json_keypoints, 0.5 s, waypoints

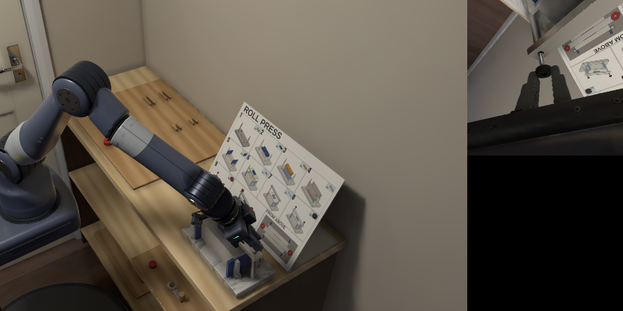R 429 -531 167, 50 -29 -82, 51 86 1, 20. Base. Camera -165 -1126 1122, 50 59 -63, 78 -62 4
{"arm": {"points": [369.6, -496.7, 264.7, 419.1, -548.5, 166.4, 439.5, -514.2, 166.7]}, "base": [0.0, 0.0, 0.000]}

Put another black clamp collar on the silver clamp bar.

{"arm": {"points": [369.2, -496.7, 255.5, 423.7, -540.2, 157.3, 434.1, -522.6, 157.4]}}
